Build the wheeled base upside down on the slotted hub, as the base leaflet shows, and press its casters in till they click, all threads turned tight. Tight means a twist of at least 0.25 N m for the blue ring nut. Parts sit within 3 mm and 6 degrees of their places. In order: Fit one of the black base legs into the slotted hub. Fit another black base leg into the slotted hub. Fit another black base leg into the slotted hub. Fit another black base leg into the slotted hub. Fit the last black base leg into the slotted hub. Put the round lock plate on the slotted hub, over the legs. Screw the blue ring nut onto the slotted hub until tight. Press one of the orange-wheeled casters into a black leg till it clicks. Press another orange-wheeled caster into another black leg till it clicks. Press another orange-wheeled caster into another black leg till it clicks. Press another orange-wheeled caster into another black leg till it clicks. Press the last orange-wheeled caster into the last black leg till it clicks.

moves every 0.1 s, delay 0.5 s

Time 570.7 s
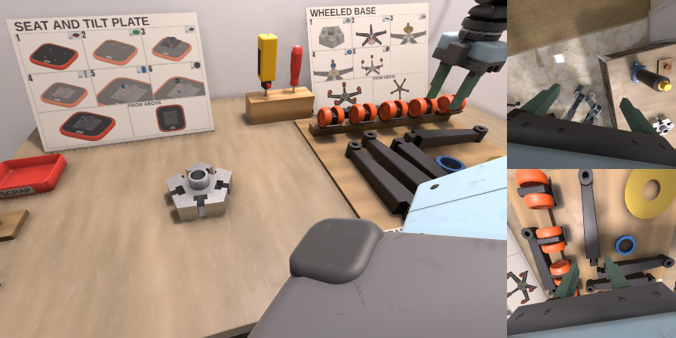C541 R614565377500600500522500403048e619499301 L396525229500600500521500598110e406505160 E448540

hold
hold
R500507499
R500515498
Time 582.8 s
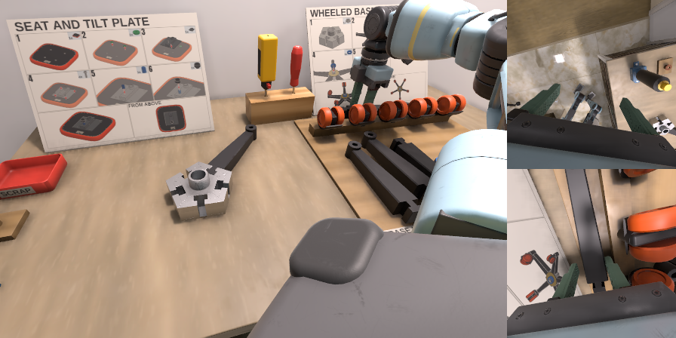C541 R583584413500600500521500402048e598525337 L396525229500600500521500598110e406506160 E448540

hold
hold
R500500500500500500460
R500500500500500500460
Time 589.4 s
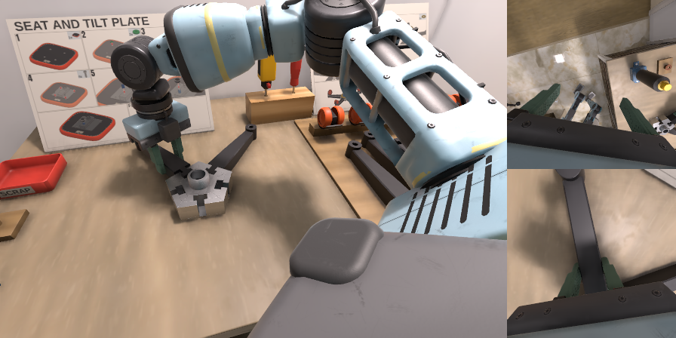C541 R460587352500600500564500577037e534517343 L396525229500600500521500598110e406505160 E448540

R500501500500500500500
hold
R500497500
R500488500
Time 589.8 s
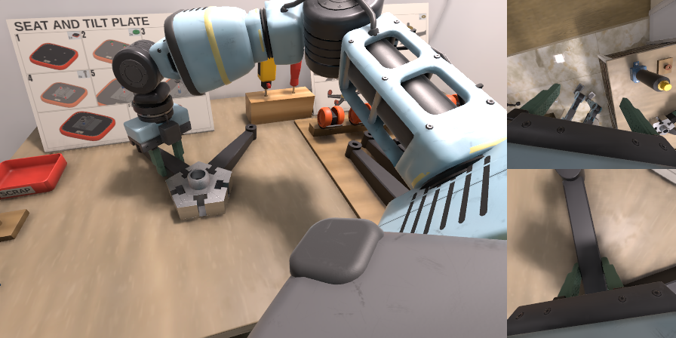C541 R460588352500600500564500577041e534517343 L396525229500600500521500598110e406505160 E448540

R502478501
R512470506500502500500
R526469513500504500500
R542479519500506500500
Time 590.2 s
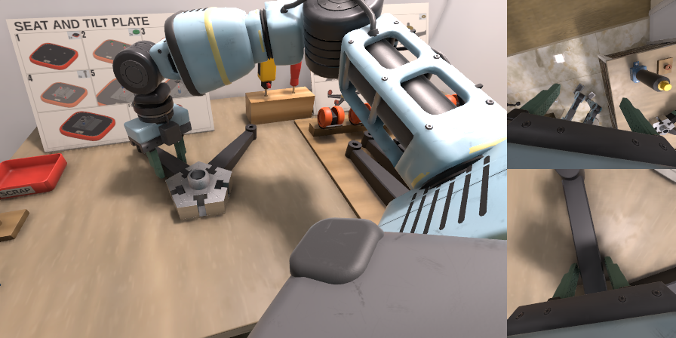C541 R460588352500600500564500577048e534517343 L396525229500600500521500598110e406505160 E448540

R553491522500508500500
R559498521500509500500
R560499518500510500500e557513504
R562500513500510499500e558519501
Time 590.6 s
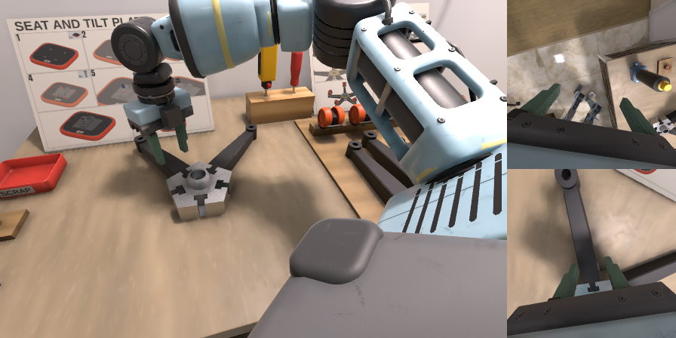C541 R465577355500600500566500575048e540513343 L396525229500600500521500598110e406505160 E448540

R563500508500510499500
R563500503500510499500
R562500497500510499500
R563500491500511499500
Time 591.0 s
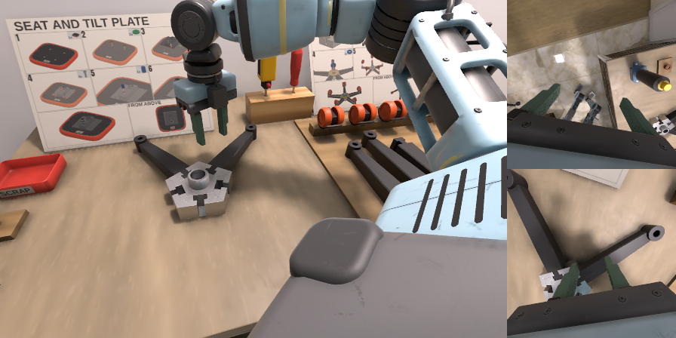C541 R489574363499600500575500566048e564515345 L396525229500600500521500598110e406505160 E448540

R562500486500511499500
R561501480500511499500
R554501476500509499500e534554476
R539501479499507499500e525531479
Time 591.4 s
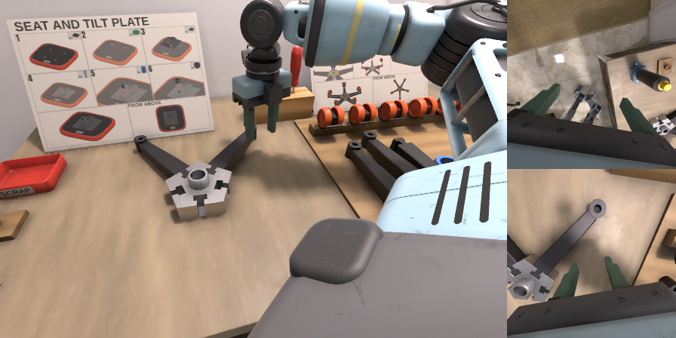C541 R516574365499600500584500554048e589527342 L396525229500600500521500598110e406505160 E448540

R526500485499505499500e517508484
R519499488500503499500e516500486
R518499488500503499500e515499486
R518500487499503499500e515500485
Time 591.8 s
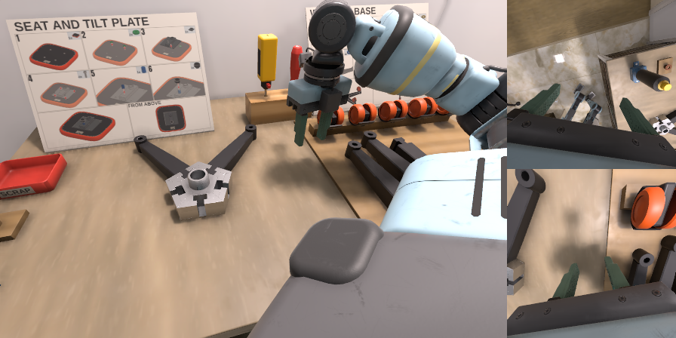C541 R541575357499600500592501540048e608550333 L396525229500600500521500598110e406505160 E448540

R521500483500504500500e519499479
R531501474500506500500e527500467
R535500469500507500500e530502460
R531500472500506500500e525502462
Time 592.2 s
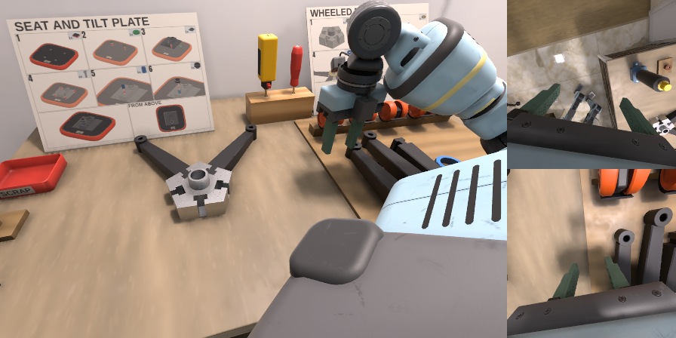C541 R551574351500600500594500534048e616553326 L396525229500600500521500598110e406505160 E448540

R523500478499504500500e517500470
R515500484499503499500e512501479
R509500490e506499488
hold
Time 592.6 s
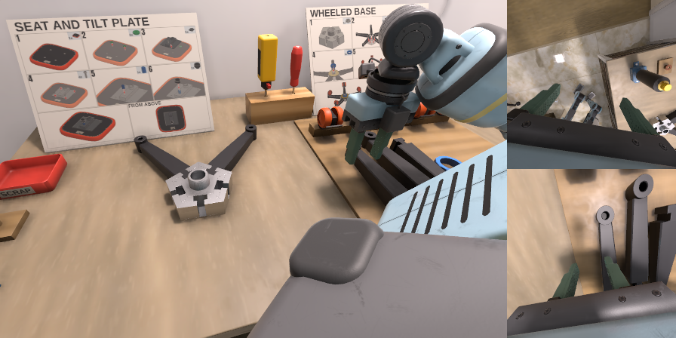C541 R563575341500600500596500526048e626553313 L396525229500600500521500598110e406506160 E448540

hold
hold
R500507500e504496494
R500514499500501501500e506491488
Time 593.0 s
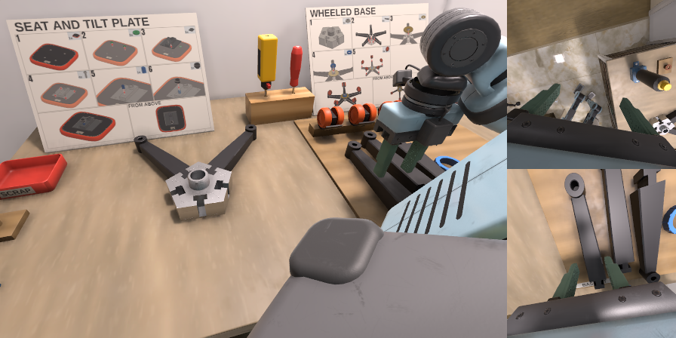C541 R570575333500600500598500522048e632554303 L396525229500600500521500598110e406506160 E448540

R500520499e506488486
R500522500e506490487
R500519500500500500500e505493490
R500513500
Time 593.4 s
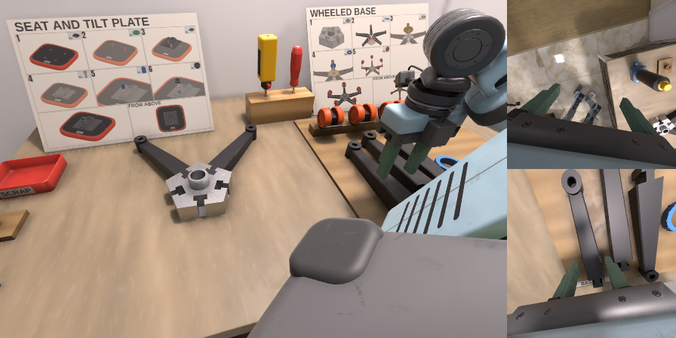C541 R570576333500600500598500522048e632553302 L396525229500600500521500598110e406505160 E448540

R500507500
hold
hold
hold
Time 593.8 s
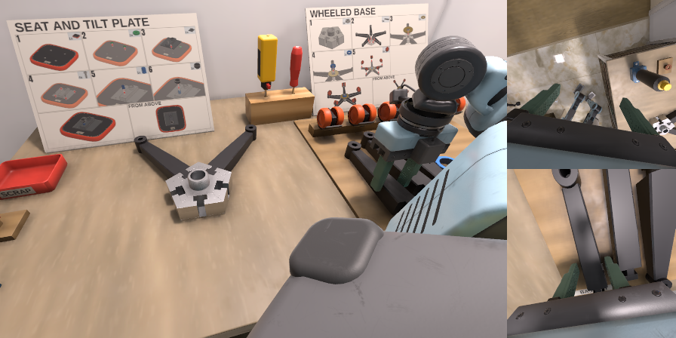C541 R570585333500600500598500521048e635549297 L396526229500600500521500598110e406506160 E448540

R500500500500500500460
R500500500500500500460
R500500500500500500460
hold
R500500500500500500460
R500500500500500500490
R499494500500500500490
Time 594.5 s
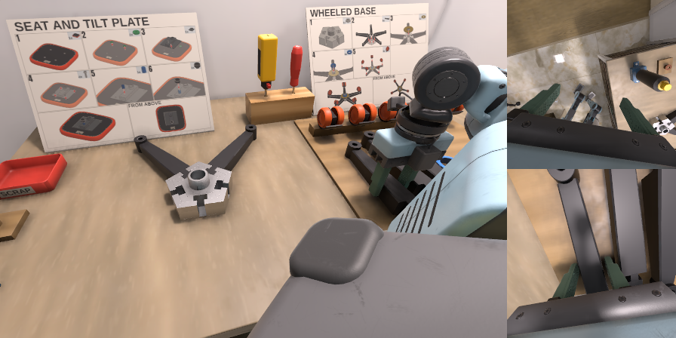C541 R570586333500600500598500521048e635549296 L396525229500600500521500598110e406505160 E448540

R499483500500500500490
R488475499500494500500
R469473497500485500500
R452478496500478500500
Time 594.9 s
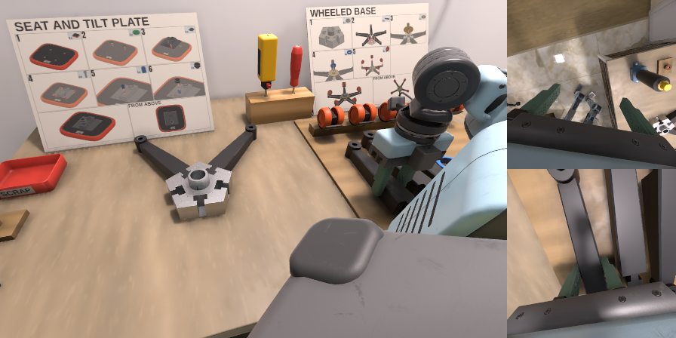C541 R570586333500600500598500521036e635549296 L396525229500600500521500598110e406505160 E448540

R441485495500473500500
R436490494500470500500
R436493494500470501500
R435494493500469501500
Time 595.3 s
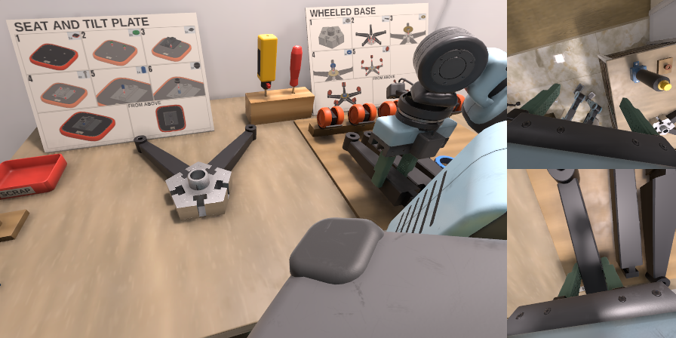C541 R564577332500600500595500531036e631547305 L396525229500600500521500598110e406506160 E448540

R435494493500469501500
R434495494500469501500
R435497494500470501500
R435498494500470501500e433483518 Le500500501
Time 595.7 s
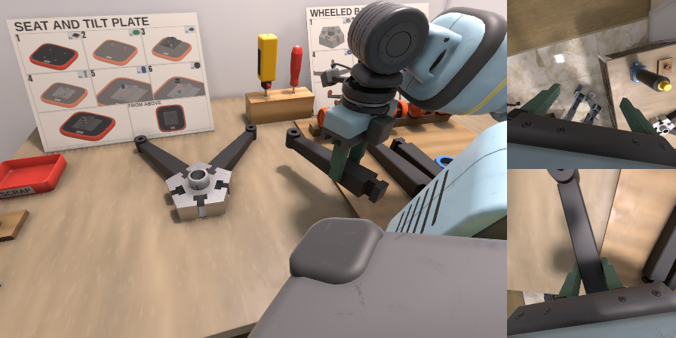C541 R538572330500600500574500567036e610542331 L396525229500600500521500598110e406505160 E448540

R434499493500469501500e435478510
R434499494500469501500
R434499494500469501500
R436501495500470501500
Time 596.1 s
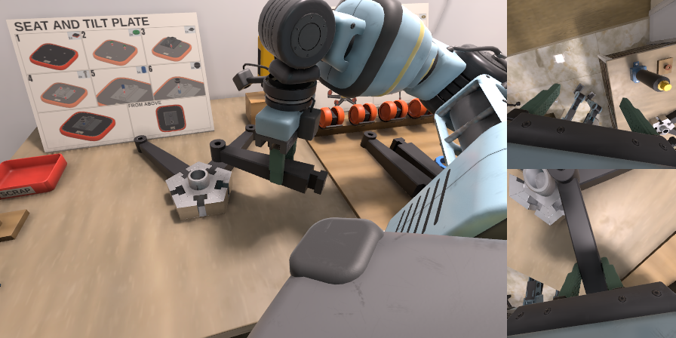C541 R510570327500600500536500593036e581536347 L396525229500600500521500598110e406505160 E448540

R440502495500472501500
R449507496500476502500
R461514497500482502500e467498491
R475518499500488501500e479502494
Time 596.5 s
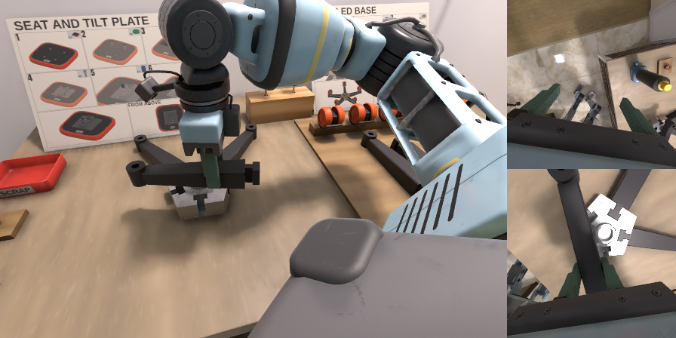C541 R482569324501600499491501600036e553528349 L396525229500600500521500598110e406505160 E448540

R486517501500493501500
R495512502
R499504501
hold
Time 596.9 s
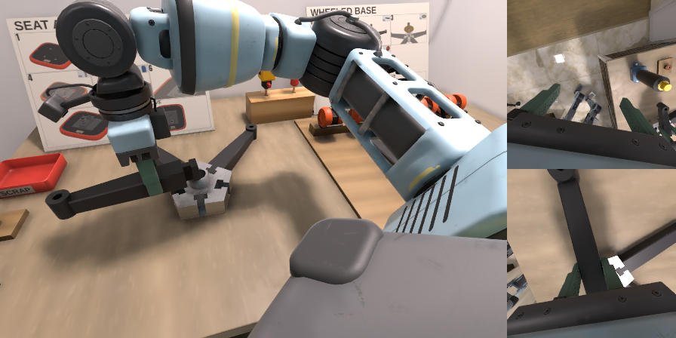C541 R460573322501600500456500590036e533527345 L396525229500600500521500598110e406505160 E448540

hold
hold
R499500500
R498501499
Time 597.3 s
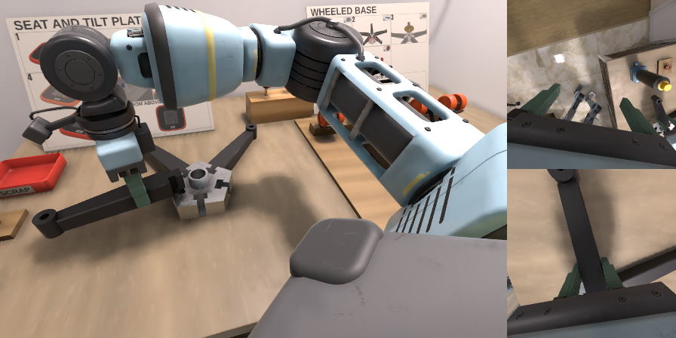C541 R457578322500600500451500587036e530528344 L396525229500600500521500598110e406505160 E448540

R498502498501500499500
R499503499
R499504500500500500500
R500505501
R501505501
R501505500
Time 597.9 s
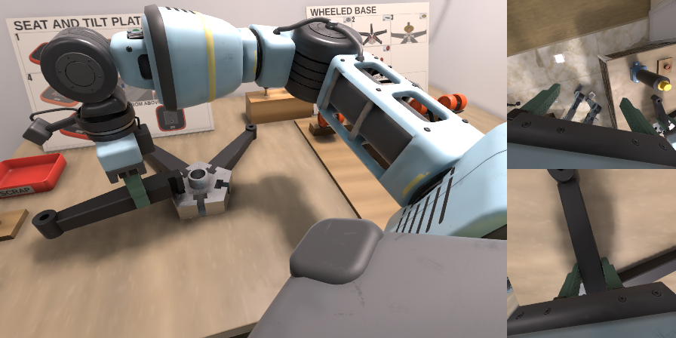C541 R456578322500600500451500587036e529528344 L396525229500600500521500598110e406505160 E448540

R500506500
R500506500
R500506500
R500505500
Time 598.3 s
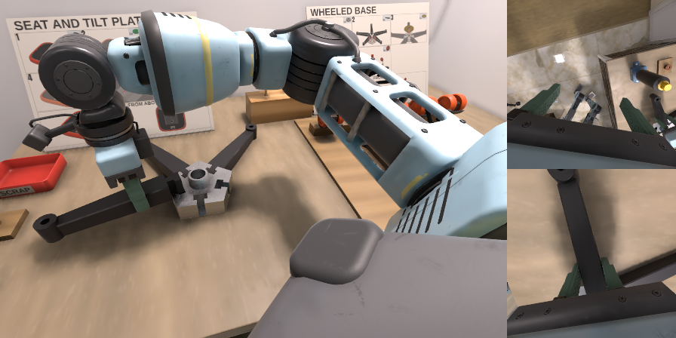C541 R456580322501600500451500587036e529529344 L396525229500600500521500598110e406505160 E448540

R500505500
R500505500
R499505500
R499505500
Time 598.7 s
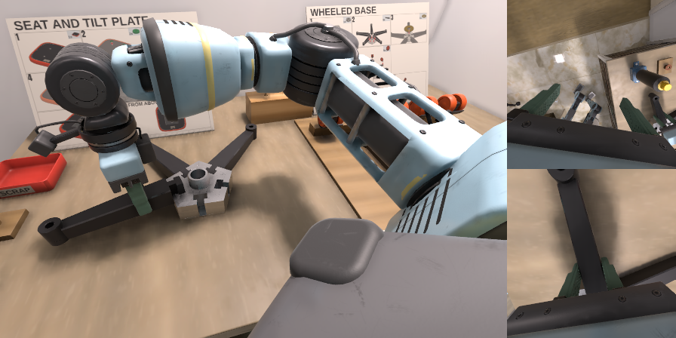C541 R456582322501600500451500587036e529530344 L396525229500600500521500598110e406505160 E448540

R500505500
R500506501
R500504501
hold
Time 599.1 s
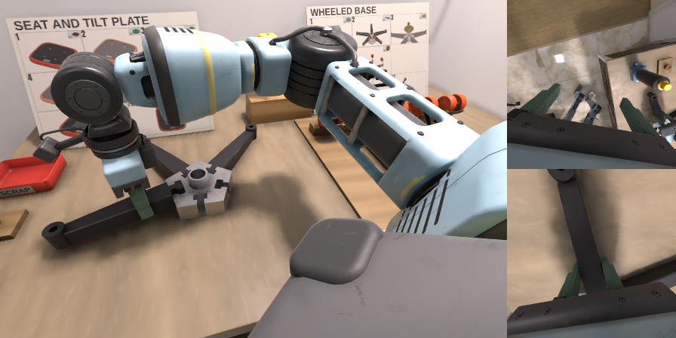C541 R456585322501600500451500587036e529531344 L396525229500600500521500598110e406505160 E448540

R500500500
hold
R500500500500500500512
hold
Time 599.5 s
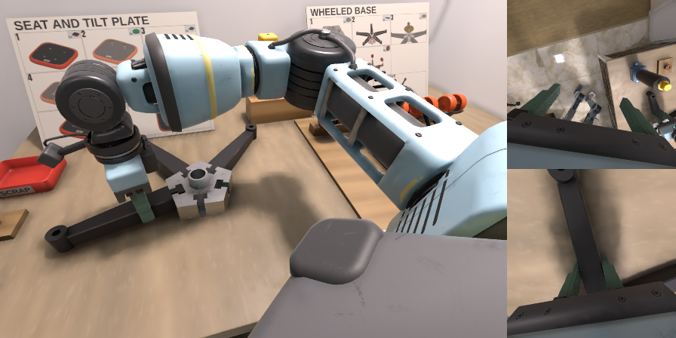C541 R456587322501600500451500587036e529532344 L396525229500600500521500598110e406505160 E448540

hold
R500501500
hold
R500494500e500501500
R500482500e502495500
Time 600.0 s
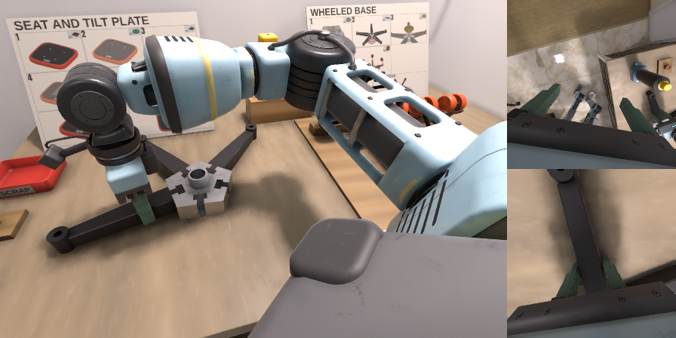C541 R456587322501600501451500587048e529532344 L396525229500600500521500598110e406505160 E448540

R504472507500504500500e506490501
R512466517500509500500
R522470531500517500500
R531481544500525500500
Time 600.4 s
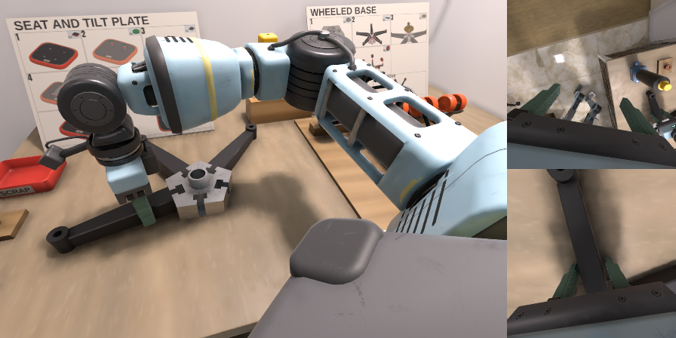C541 R456587322501600500451500587048e528532344 L396525229500600500521500598110e406505160 E448540

R537492550500529500500e542501509
R541496550500530500500e544507508
R545499547500531499500
R546500543500531499500
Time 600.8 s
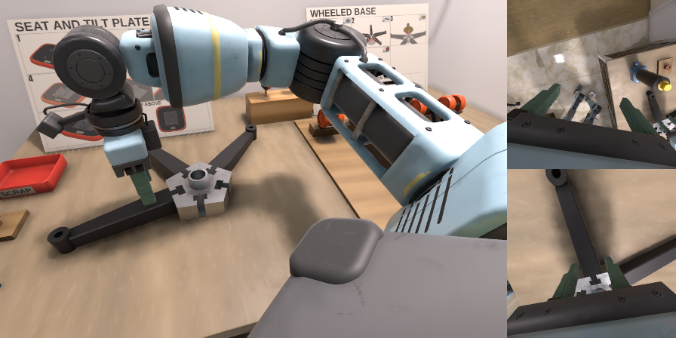C541 R461575329500600500464500593048e535527346 L396525229500600500521500598110e406506160 E448540

R549501539500530500500
R553501536501530500500e548509497
R557501530501531499500e546512495
R559502524500530499500
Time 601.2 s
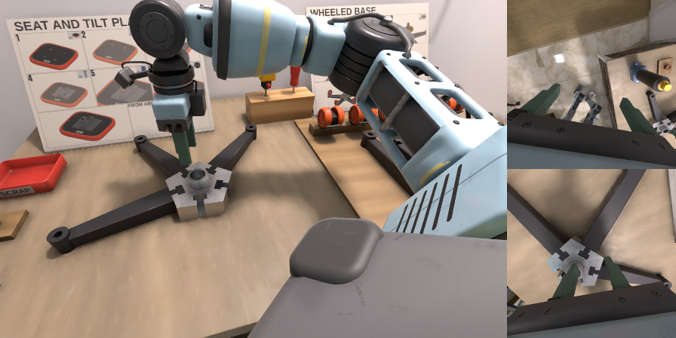C541 R478572350500600500508500600048e554528349 L396525229500600500521500598110e406505160 E448540

R561502516500528500500
R563502510500527500500
R564502502500525499500
R563501495500522499500
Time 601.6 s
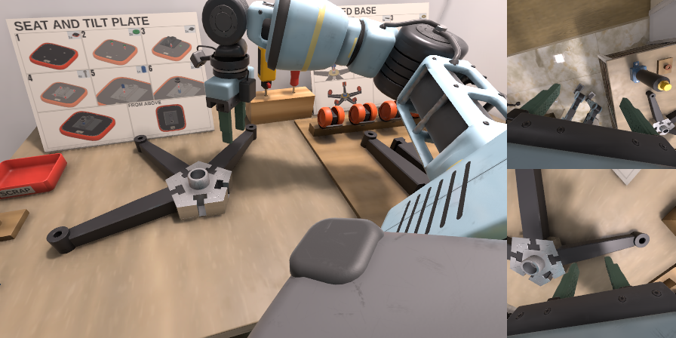C541 R501573365500600500551500586048e574532348 L396525229500600500521500598110e406505160 E448540

R562501488500519499500
R562501482500517500500
R560502477500514500500e544522462
R558502473500512500500e540515458
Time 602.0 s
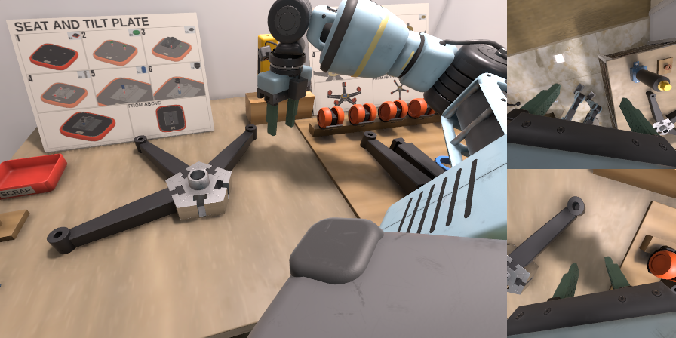C541 R528574370500600500581500559048e596538341 L396525229500600500521500598110e406506160 E448540

R554501470499509499500e539505454
R550501469499507499500e537496449 Le500500501
R542501472500504499500e530489451
R534500476500503500500e523490456
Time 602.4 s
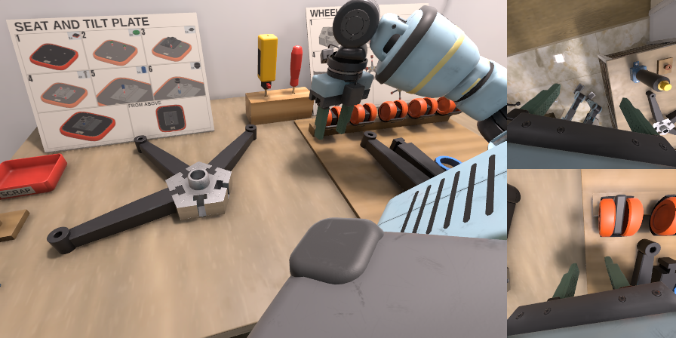C541 R554574362499600500593501536048e616548326 L396525229500600500521500598110e406505160 E448540

R525500481e516491465
R517500487e509493477
R510500493e504496488
hold
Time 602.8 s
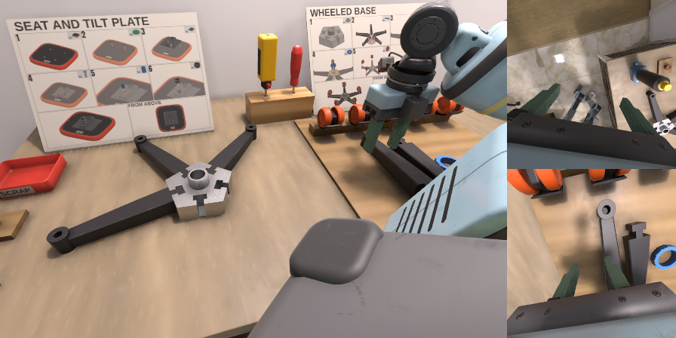C541 R576575350500600500597500525048e631548305 L396525229500600500521500598110e406505160 E448540

hold
hold
hold
R500507500500501500500
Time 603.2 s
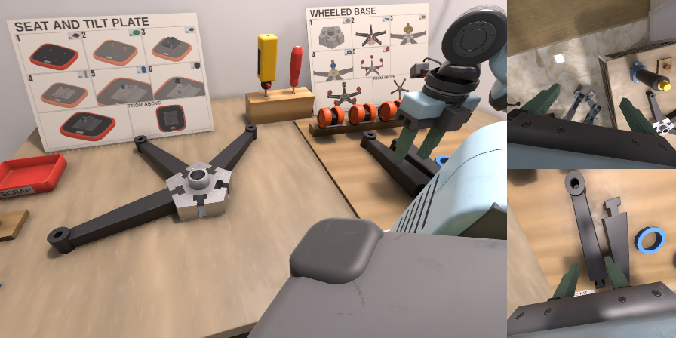C541 R584575344500600500597500524048e636545294 L396525229500600500521500598110e406506160 E448540

R501514500
R501519500
R501521500
R500518500
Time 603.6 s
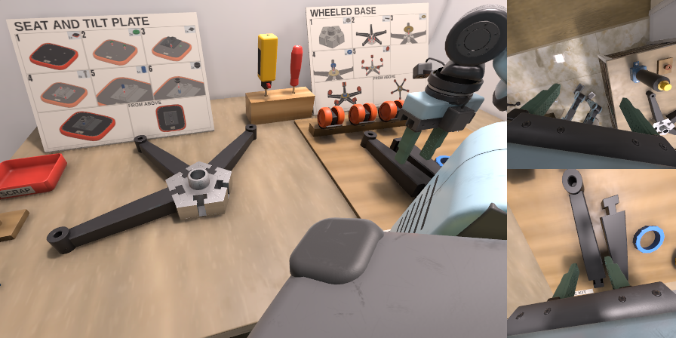C541 R584575344500600500597500524048e636545294 L396525229500600500521500598110e406505160 E448540

R500513500
R500507500
hold
hold
